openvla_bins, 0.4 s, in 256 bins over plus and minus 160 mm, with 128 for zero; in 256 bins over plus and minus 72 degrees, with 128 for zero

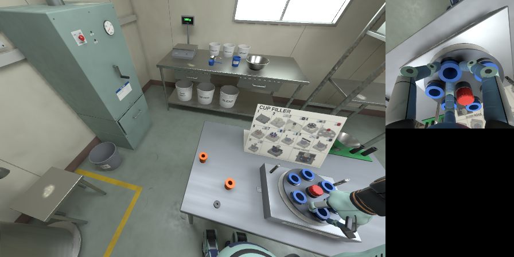R 489 313 483, 1 66 75, -29 -72 63, 41, tips 0 -27 145, 25 15 146, -25 14 146. Base. Camera 706, 0 -66 -75

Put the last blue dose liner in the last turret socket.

128 129 129 128 128 128 47 128 120 133 139 134 137 117 134 136 128 128 128
